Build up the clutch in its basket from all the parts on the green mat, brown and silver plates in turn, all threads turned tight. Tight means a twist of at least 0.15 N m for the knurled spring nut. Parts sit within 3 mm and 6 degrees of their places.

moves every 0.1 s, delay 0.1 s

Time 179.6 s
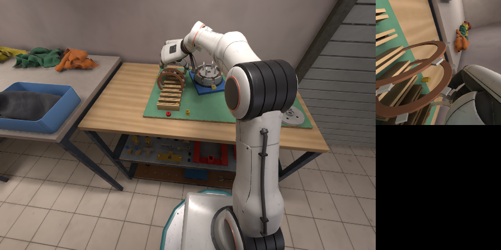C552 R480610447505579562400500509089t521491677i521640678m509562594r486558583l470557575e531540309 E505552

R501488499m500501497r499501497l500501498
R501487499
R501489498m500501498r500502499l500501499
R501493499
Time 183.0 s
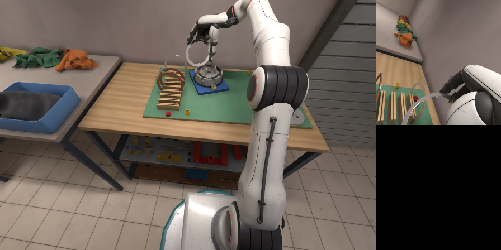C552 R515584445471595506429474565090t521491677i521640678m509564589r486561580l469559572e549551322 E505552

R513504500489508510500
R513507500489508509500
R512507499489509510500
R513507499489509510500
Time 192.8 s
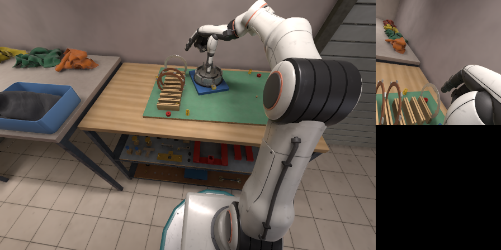C552 R507588427471594515433468567099t521484675i521648676m509562605r486557594l469555584e543532293 E505552

R469499475521486481500
R468500475521486481500
R469500476521487481500
R469501475522487481500
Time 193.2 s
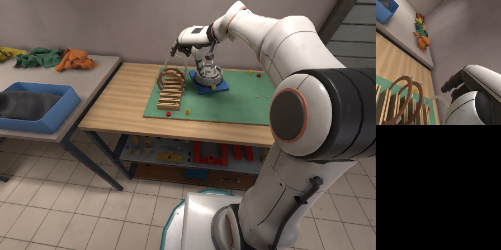C552 R499591416491591540415472544099t521484675i521648676m509562605r486557594l469555584e543531277 E505552

R470502475521487482500
R471505477520487483500
R476510481517489485500
R482515485513491488500
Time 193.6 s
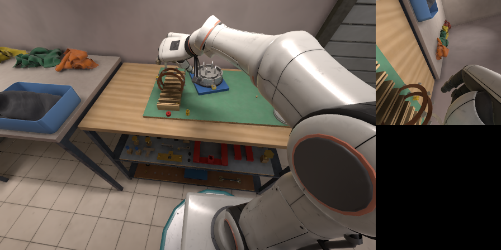C552 R486591407504574567403488519099t521484675i521648676m509562605r486557594l469555584e543529262 E505552

R489517490508494493500
R495516494504497497500
R499513498502498499500
R500508499
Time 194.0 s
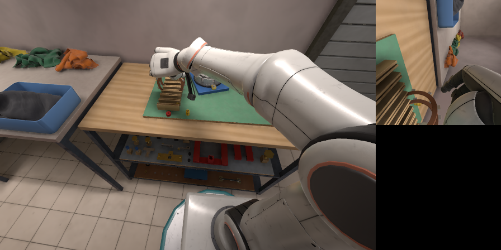C552 R480599403507562578400500509099t521484675i521648676m509562605r486557594l470555584e543529259 E505552

hold
R501500499
hold
hold
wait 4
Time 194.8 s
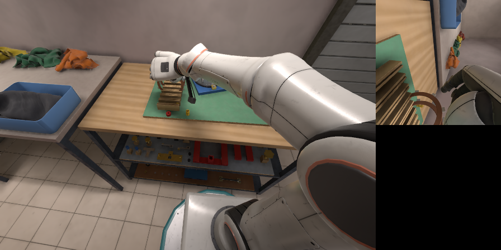C552 R480600403506562578400500508099t521484675i521648676m509562605r486557594l470555584e543529259 E505552

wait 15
R500502500
R500505500
R499508500
R499511501500501500500
R500514503
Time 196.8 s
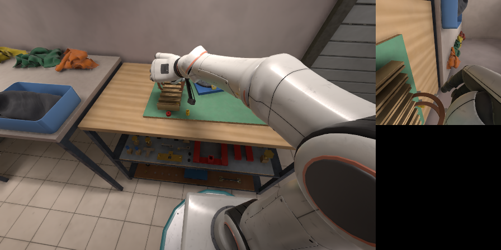C552 R480603403507562578400500509099t521484675i521648676m509562605r486557594l470555584e543529261 E505552

R500515505
R501515506
R501513507
R501509506
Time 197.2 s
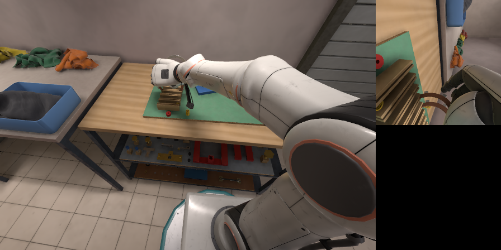C552 R480610405507562578400500509099t521484675i521648676m509562605r486557594l470555584e541529264 E505552

R501506505
R501503503
R501502502
hold
